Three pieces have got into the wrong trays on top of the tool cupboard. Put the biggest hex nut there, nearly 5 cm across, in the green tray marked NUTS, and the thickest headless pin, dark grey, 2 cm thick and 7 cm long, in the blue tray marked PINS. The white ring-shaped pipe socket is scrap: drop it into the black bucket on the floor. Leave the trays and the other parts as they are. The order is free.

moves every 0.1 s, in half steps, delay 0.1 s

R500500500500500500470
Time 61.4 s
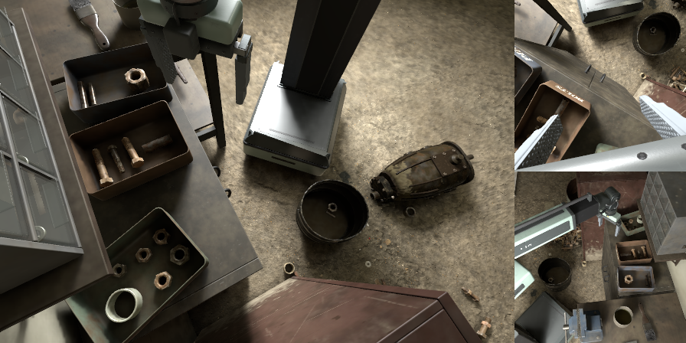C569 R485593322500600500596500471110e498526343

R497500490496502503500
R492500473493506507500
R489498455488510514500
R485494438483514519500
R482490432481516519500
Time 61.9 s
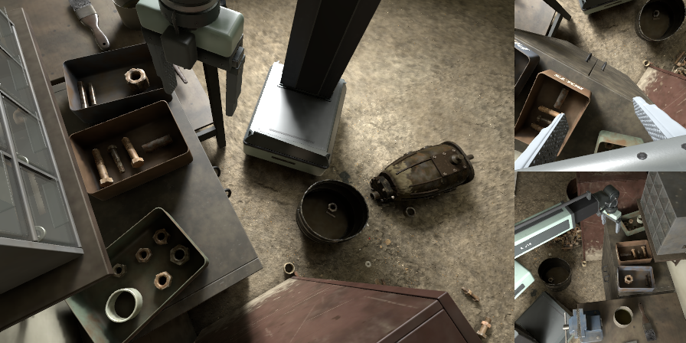C569 R483592315492599493594505465080e500526341

R482488430478516517500
R482484430476516518500
R482480430476516518500
R484476430474514516500
R484472430474514516500
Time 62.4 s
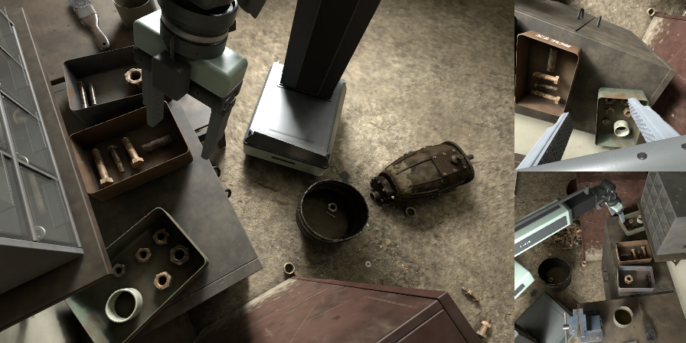C569 R478588295474593476586511450080e506526334

R482470432474514514500
R484468432472514514500
R484464432471514512500
R484460434471514512500
R485462438473512510500
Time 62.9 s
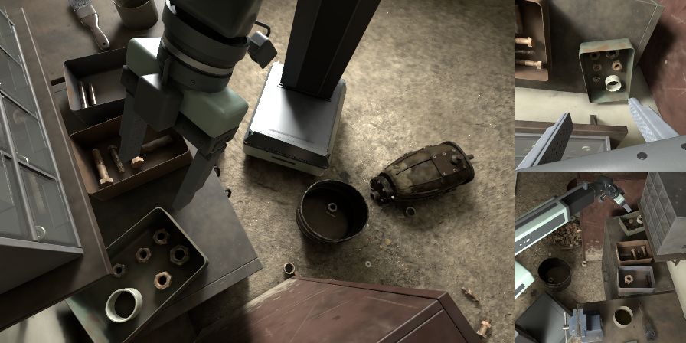C569 R472579274456579457575506434080e512526325

R488466447477508509500
R490472459483506507500
R492480473486504504500
R496486484492502503500
hold
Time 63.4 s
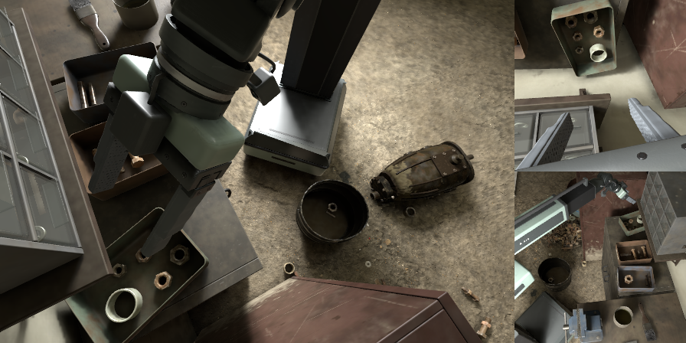C569 R470573264450570449571500430080e513526321

hold
hold
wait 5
R500506500e500506502
R500516500e500518502
R500528500e500528502
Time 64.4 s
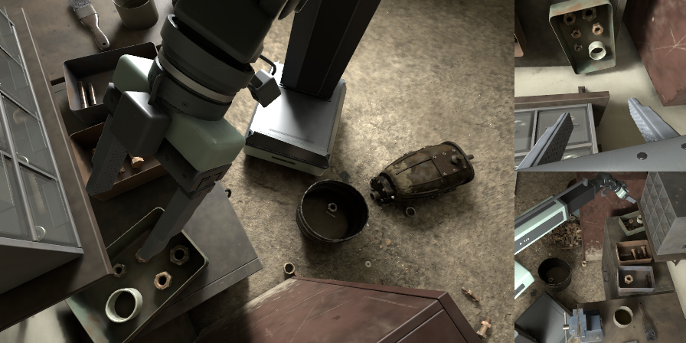C569 R470573264449570449571500430080e513526321

R500538500e500536500
R500546502e498542498
R500554502e495544497
R500552500e497542496
R500550500e497542496
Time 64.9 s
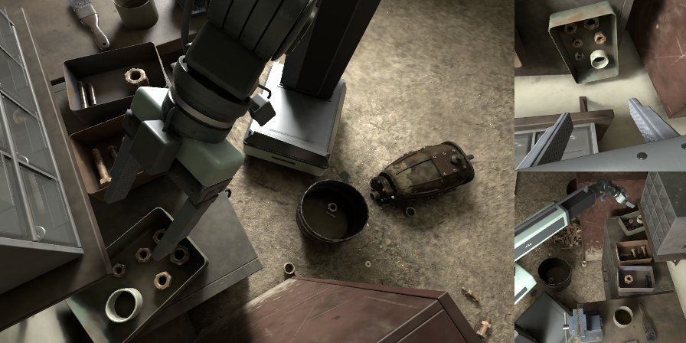C569 R470585264450571450571500430080e513539321

R500548500496500503500e500542498
R500550500e498542498
R500550500e500542498
R500548500e500542498
R500548500e500542498
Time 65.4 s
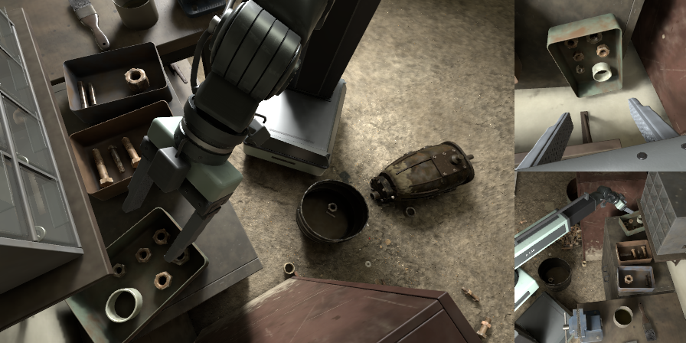C569 R470598264450571450571500430080e513551321

R500548500e500542498
R500550500e500542498
R500550500e500542498
R500550500e500542498
R500548500e500542500
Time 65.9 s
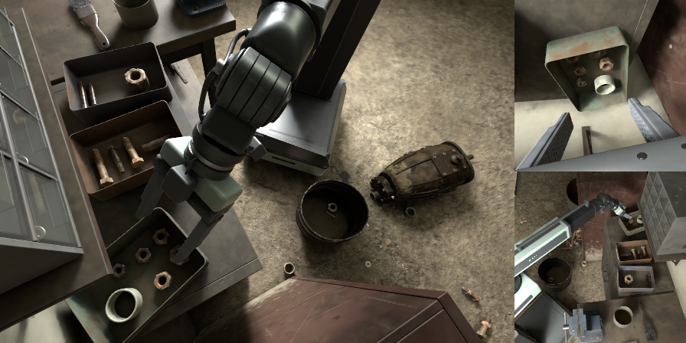C569 R470609264450571450571500430080e513561320

R500548500e500542500
R500544500e502542502
R500536500e505542505
R500524502e505528503
hold
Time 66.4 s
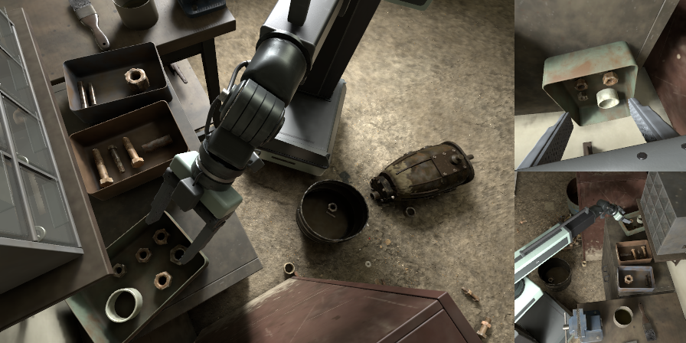C569 R470620264450570449571500430080e513574321

R500500500
hold
hold
R490492485496500503486
R477484469493502507500
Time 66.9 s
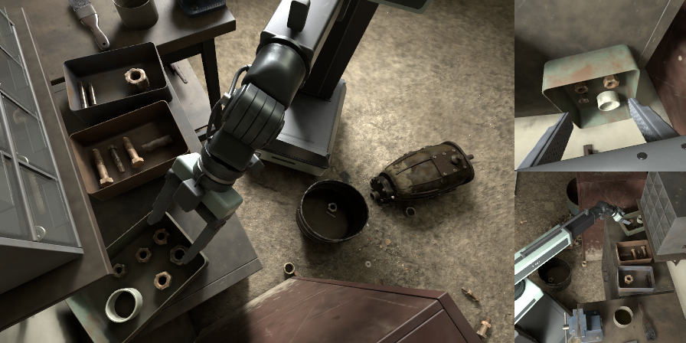C569 R470621264449569448571500430080e513575320

R467478454491502509500
R460472447490500512500
R460470449488500512500
R468472458489502510500
R478480471493502507500
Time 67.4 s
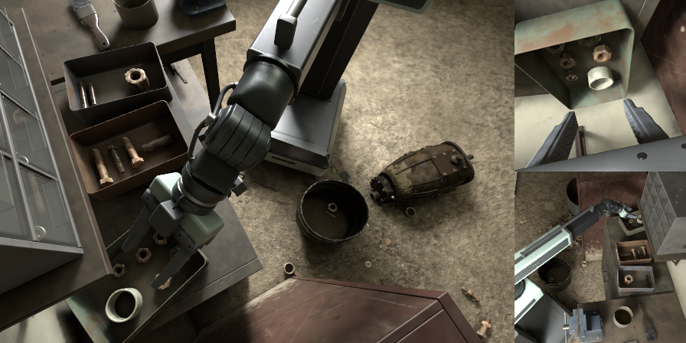C569 R461616252444561444571500429066e508575312

R485486480495500505500
R493492491
R498496498
hold
hold
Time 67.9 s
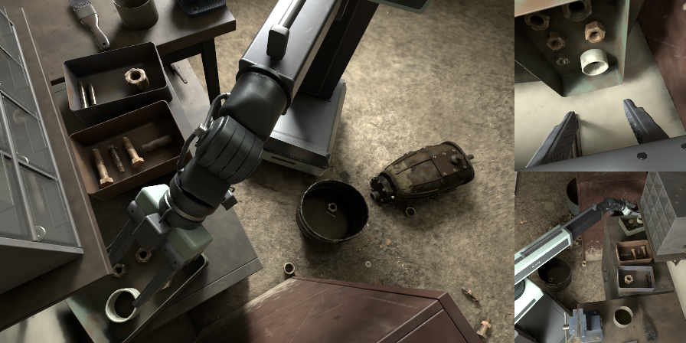C569 R457613247441556442570500429066e506575309

hold
R500508500e502510500
R500526500e502526500
R500542500e500538500
R500552500e498544498
R500554500e497544496
R500552500e498542498
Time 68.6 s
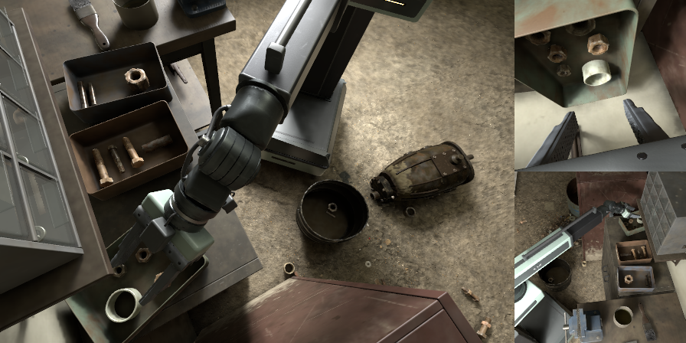C569 R457622247441557442570500429066e506585309

R500542500e502542502
R500528500e505536505
R500510502498500502500
R500500502
hold
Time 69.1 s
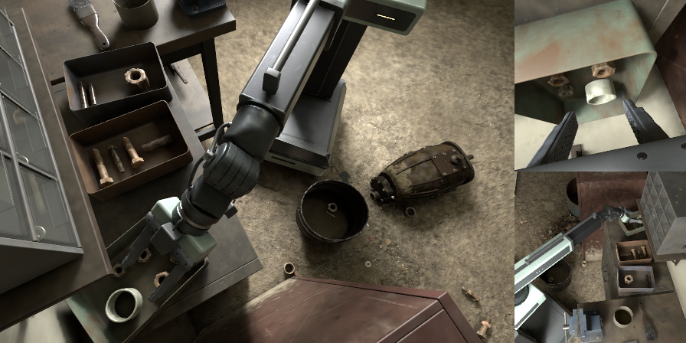C569 R457630247441556442570500429066e507592309

hold
hold
R493500491
R481502481
R472506472502500498500
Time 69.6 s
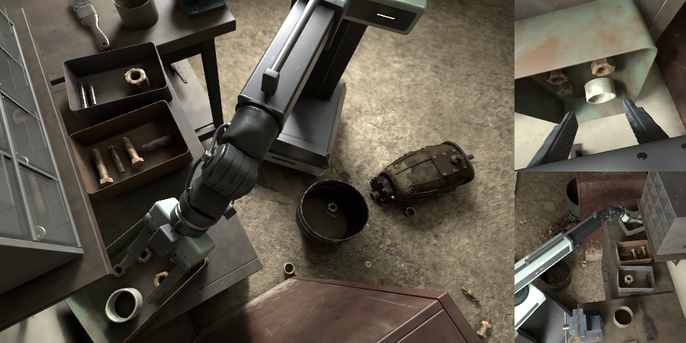C569 R456630246441556442570500429066e506592308

R469508468503500495500
R467514466507500493500
R469522468509500493500
R476532473512500488500
R481538479514500484500
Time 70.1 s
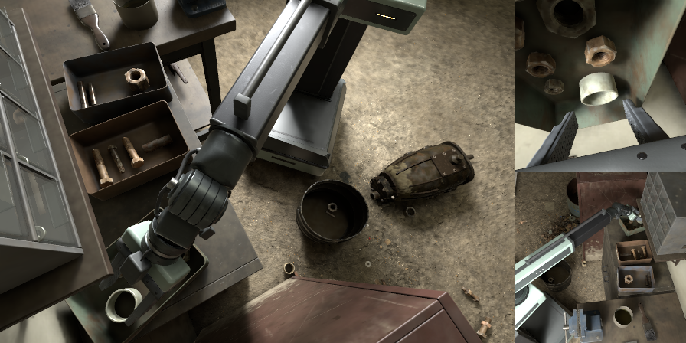C569 R447635237445565447570500429066e494592295

R486538486516500484500
R493534493514500486500
R498524498511500490500
R500516500507500493500
R500508500
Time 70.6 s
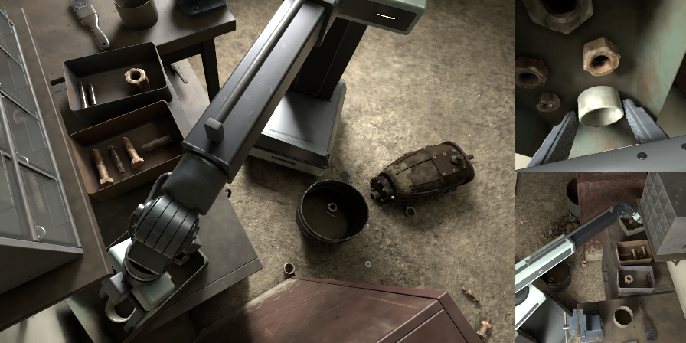C569 R444643234454576455570500429066e487592287

hold
hold
R500502500500500500477
hold
hold
hold
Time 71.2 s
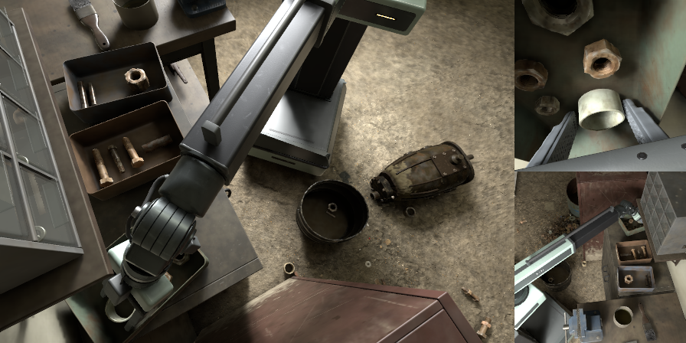C569 R444644234454576455570500429056e486592287

hold
hold
R502492500498500502500
R502482502493498507500
R505472505488500512500
R508460511482500517500
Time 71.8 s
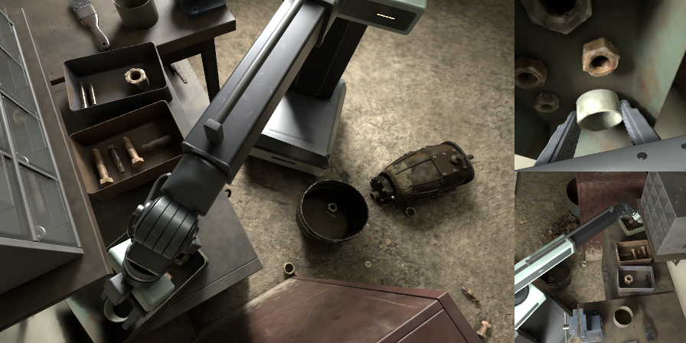C569 R445641235452573452570500429055e489592290

R514456516483500519500
R522460523484500516500
R526468527488500512500
R531476532491500509500
R531484532495500507500
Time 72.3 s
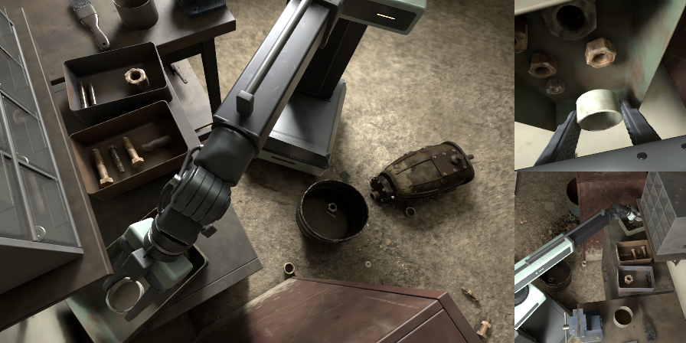C569 R449632240443559443570500429055e498592300

R528490526496500503500
R521496521
R514500516
R510500511500500500500
hold
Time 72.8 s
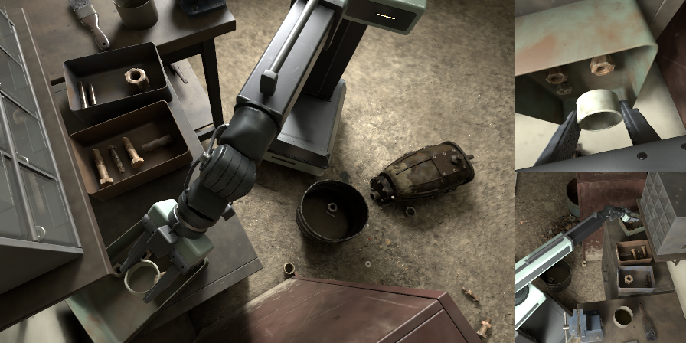C569 R456630246441556442570500429055e506592308

hold
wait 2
R500498500
R500490500e502492500
R500474500e502476500
R500456502e502462502
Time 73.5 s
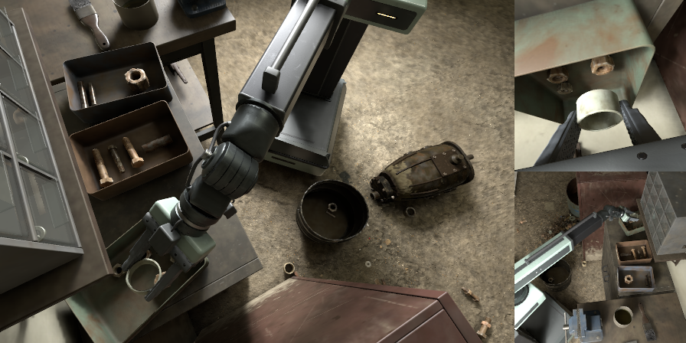C569 R457627247441556442570500429055e506590309

R500446502e503456504
R500442500e505456503
R500446500e502456502
R500454500e500458500
R500468500e497464496
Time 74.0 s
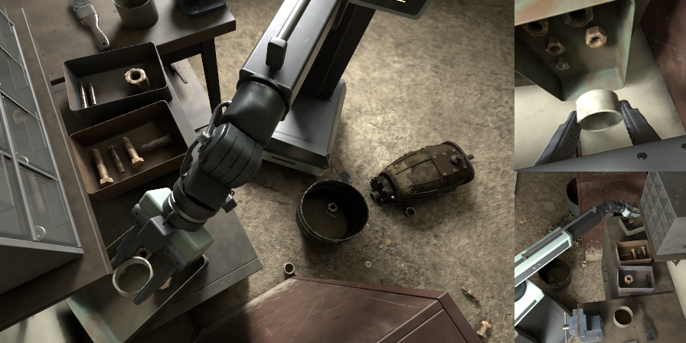C569 R457615247441555441570500429055e507580309

hold
hold
hold
hold
hold
R523502509500502498500
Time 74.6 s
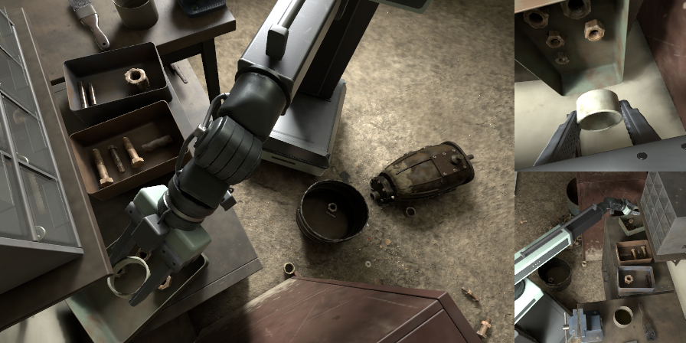C569 R457612247441556442570500429055e506575309

R551508519501502496500
R577510529501502494500
R590514533503502490500
R598518536503502490500
R601518538503502490500
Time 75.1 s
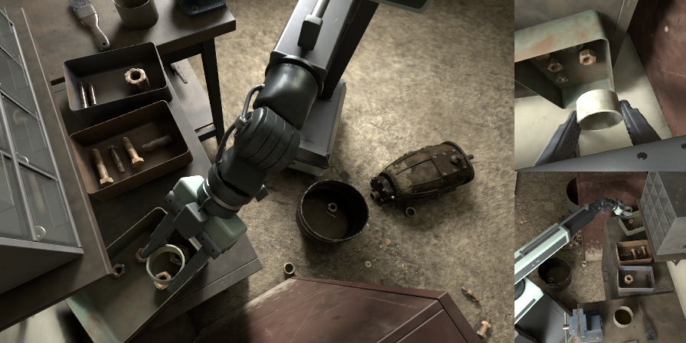C569 R472615252443559443569497428055e519575314

R600516536503500490500
R598518536505500491500
R599518538505502491500
R601516538505502491500
R599516538505500491500
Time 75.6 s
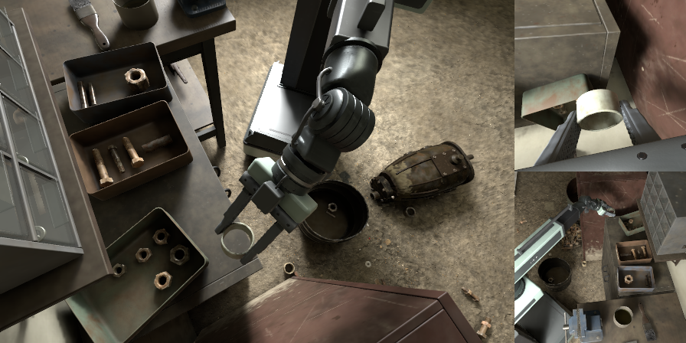C569 R500619263448566446567493426055e541575323

R599516538505500491500
R601516538505500491500
R601516540505500491500
R599516540507498493500
R599514540507498493500
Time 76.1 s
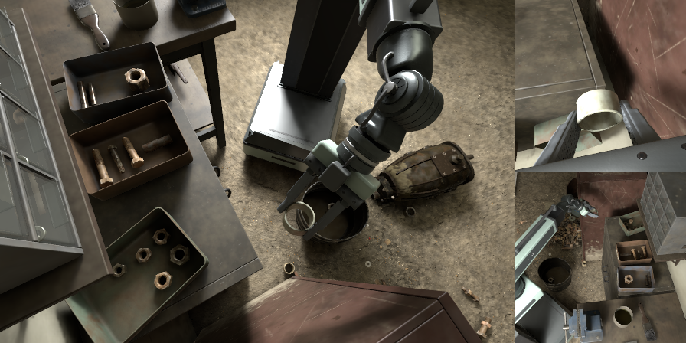C569 R530623274453572449566491426055e566575334

R599514540505498493500
R599514542507498493500
R599514542507498495500
R599514542507498495500
R599514544507496495500
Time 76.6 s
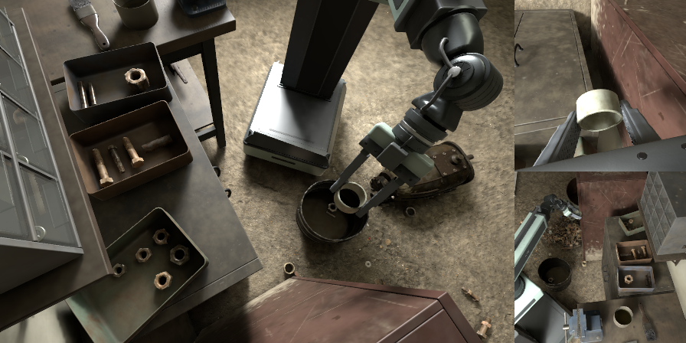C569 R555626285457577453567492426055e582575341

R597514544507496495500
R597514544509496495500
R597514544509496495500
R597512544510496497500
R598512546510496497500
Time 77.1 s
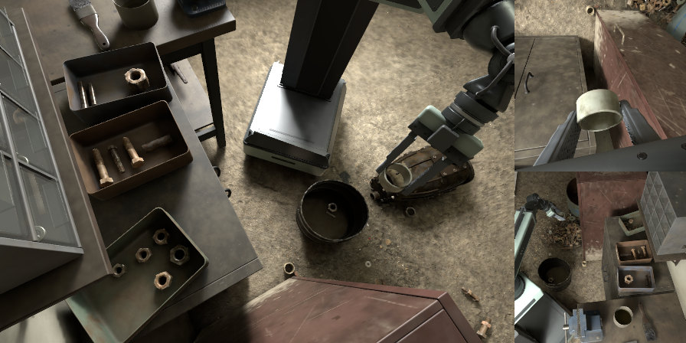C569 R584630298462582458569495428055e605575351

R598514546510494497500
R596512547510494497500
R585510544510496497500
R570508538508496497500
R550506527506496497500
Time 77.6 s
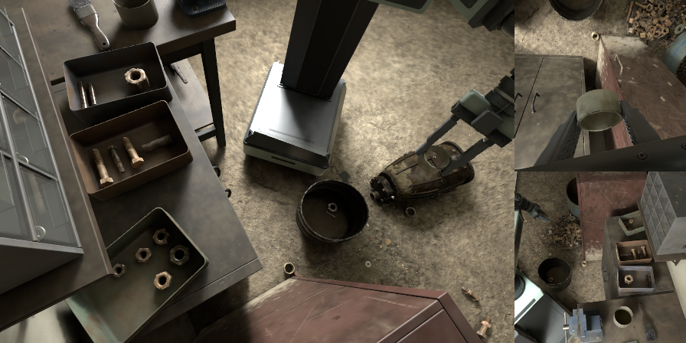C569 R607632310465586462572499430055e620575357

R533506517504498497500
R518504510
hold
hold
hold
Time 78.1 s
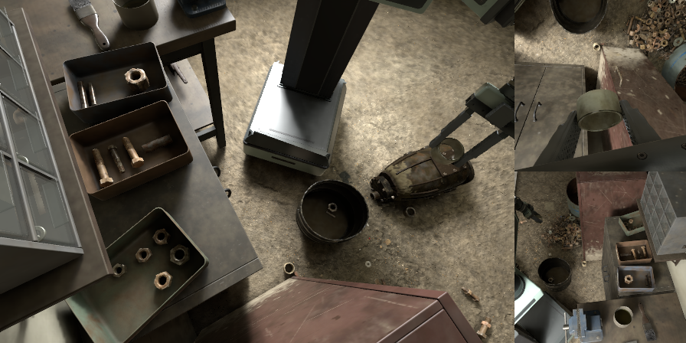C569 R616633314467587464573500432055e625575360

hold
R500506500e500508500
R500516500e500516500
R500524500e500524500
R500530500e500530500
R500536500e500536500
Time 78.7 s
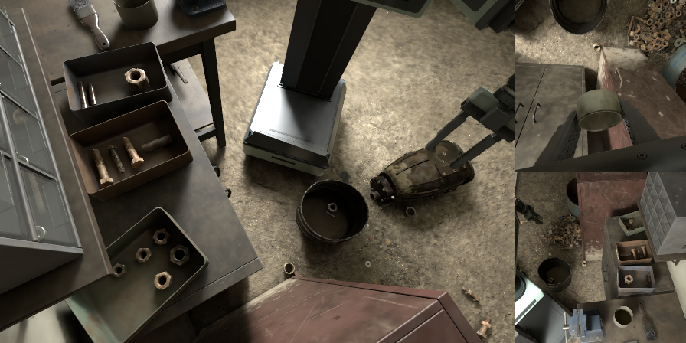C569 R615638314467587464573500432055e625580360

R500544500e497540496
R500550500e495542495
R500554500e495544495
R500556500e495544495
R500552500e498542498
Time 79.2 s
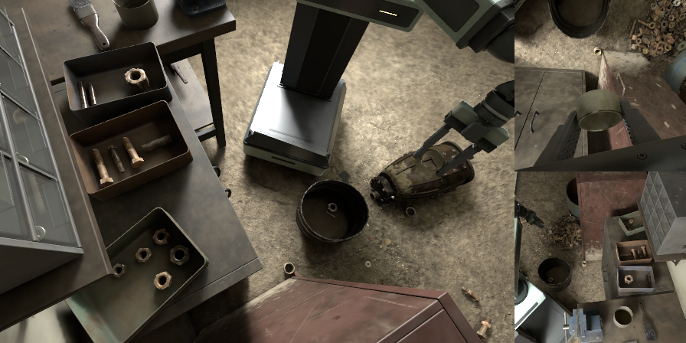C569 R615650314468588465573500432055e625589359

R500550500e500542500
R500550500e500542500
R500552500e498542498
R500552502e498542498
R500552502e500542498
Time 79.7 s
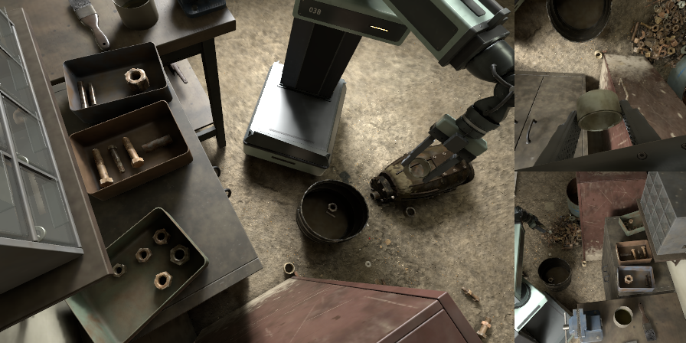C569 R615664314468588465573500432055e625605359

R500552500e500542498
R500550500e500542500
R500550500e500542500
R502550500e500542500
R500550500e500542498
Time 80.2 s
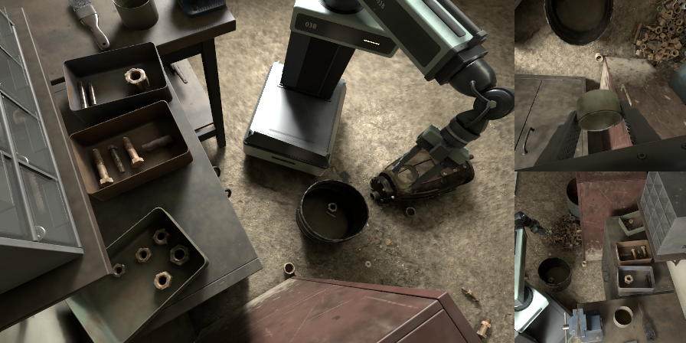C569 R615675314468588465573500432055e625614359

R500550500e498542500
R500550500e500542498
R500550500e500542500
R500552500e498542498
R500550500e500542500
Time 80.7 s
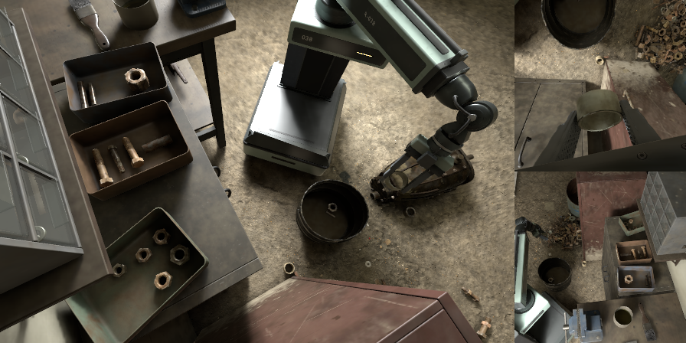C569 R615689314468588465573500432055e625630359

R500550502e500542500
R500550502e500542500
R500552500e500542498
R500552500e500542498
R500550500e500542498
